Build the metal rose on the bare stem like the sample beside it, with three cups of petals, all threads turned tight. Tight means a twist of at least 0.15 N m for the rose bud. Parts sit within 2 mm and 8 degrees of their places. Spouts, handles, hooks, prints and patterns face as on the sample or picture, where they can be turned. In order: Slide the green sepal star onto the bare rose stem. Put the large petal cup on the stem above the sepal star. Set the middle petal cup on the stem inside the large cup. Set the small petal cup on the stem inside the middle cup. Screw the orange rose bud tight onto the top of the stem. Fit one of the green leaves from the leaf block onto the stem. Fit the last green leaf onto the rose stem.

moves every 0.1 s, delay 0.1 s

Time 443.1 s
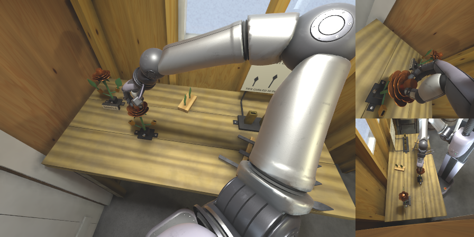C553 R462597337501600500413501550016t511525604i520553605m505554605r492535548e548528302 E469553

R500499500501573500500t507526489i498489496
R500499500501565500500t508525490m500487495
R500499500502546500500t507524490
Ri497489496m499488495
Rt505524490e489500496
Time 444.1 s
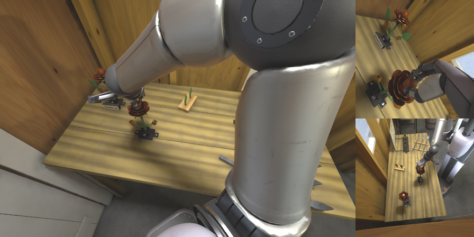C553 R463597338500600500490500600016t513525604i521554605m504554605r491536547e518511280 E469553

R499500500500541500500
R499500500500558499500e453512492
R499500499500565499500
R499500499500567500500e455522507
R499500499500568500500e462526518
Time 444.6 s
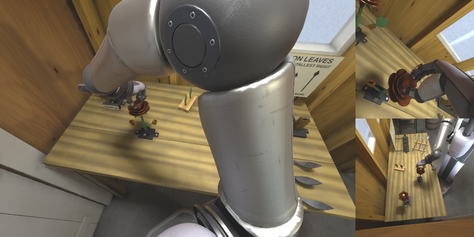C553 R464597338500600500546500589016t514525604i521554605m505554605r491536547e506513278 E469553

R499500499500569500500
R500500500499569499500t503525489i497488496m499489495e470533527
R500500499499569499500
R500499499499569499500
R500499499499569499500
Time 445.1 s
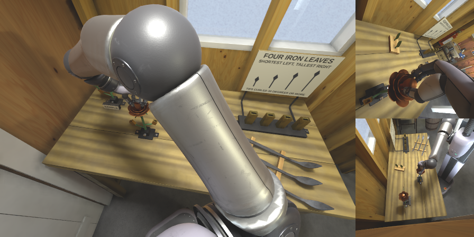C553 R464597338499600500598501519016t513525604i520554605m504554605r491536547e493524285 E469553

R500499499499565499500t503527488i498487495
R500499499499548499500
R500499498500528499500
hold
hold
